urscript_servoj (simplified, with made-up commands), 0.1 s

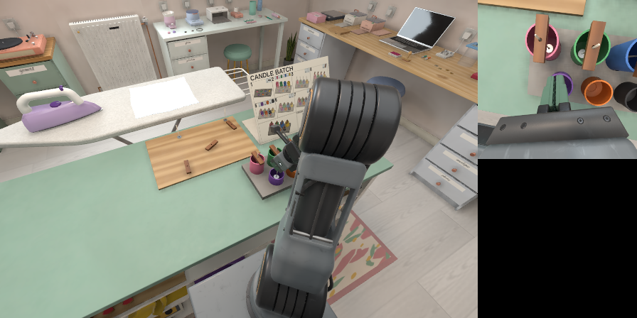R joints 42 16 127 49 32 79, 402 -210 100, 44 15 -89, 31 -95 -1, 2. Torso joints 461. Base. Head -26 48. Camera 11 132 687, 60 -29 -74, -44 -90 0
servoj([0.7402, 0.2815, 2.2195, 0.8530, 0.5628, 1.3730])
rq_move(249)
set_torso([0.461])
set_base([0.000, 0.000, 0.0000])
set_head([-0.4546, 0.8381])

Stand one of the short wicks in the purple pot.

servoj([0.7404, 0.3274, 2.2293, 0.9252, 0.5268, 1.2887])
rq_move(255)
